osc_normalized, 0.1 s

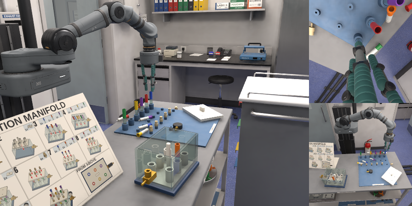R 374 524 129, 0 0 -100, -22 -98 0, 32. Base. Camera 965 -757 509, -39 87 -31, 92 40 -3

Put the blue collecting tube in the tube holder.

[0.006, 0.002, -0.053, 0.000, 0.000, 0.000, 0.50, 0.000, 0.000, 0.000]
